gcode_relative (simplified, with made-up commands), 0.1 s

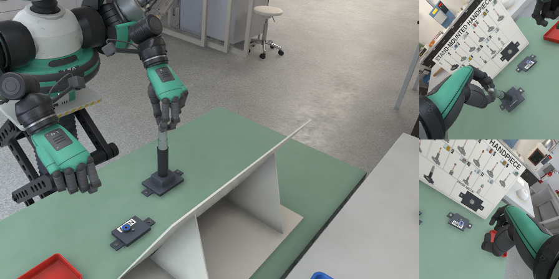R 531 -234 153, 3 7 -100, 100 0 3, 11, tips 17 28 106, 18 66 107, 6 43 75, -9 40 66, -21 39 60. L 501 12 185, -1 -2 -100, -98 21 1, 11, tips 14 -33 124, 24 -59 125, 6 -60 125, -10 -42 56, -22 -41 51. Base. Camera 1065 -528 656, -51 66 -55, 76 64 6

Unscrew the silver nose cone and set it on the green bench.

T2 G91 G1 X0.0 Y0.0 Z0.0 A0.0 B0.0 C12.9 S0.5
T2 M100 (index) -0.4 1.5 -0.5
